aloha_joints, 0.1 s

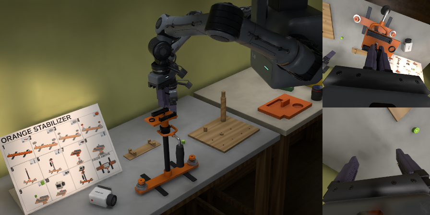R joints 71 60 -90 112 -78 -15 140, 395 -309 104, 0 0 -100, 0 100 0, 94. L joints 124 15 -116 99 -69 30 118, 481 67 344, 0 0 -100, 80 60 0, 8. Torso joints 516. Base. Camera 671 1467 1049, -11 -88 -46, -99 16 -6
[2.163, 0.268, -2.031, 1.719, -1.204, 0.522, 2.064, 0.09, 1.231, 1.055, -1.568, 1.963, -1.359, -0.265, 2.450, 1.00, 0.516, 0.000, 0.000, 0.000]

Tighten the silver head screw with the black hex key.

[2.163, 0.266, -2.029, 1.719, -1.205, 0.521, 2.065, 0.00, 1.232, 1.056, -1.567, 1.964, -1.361, -0.264, 2.451, 1.00, 0.515, 0.000, 0.000, 0.000]
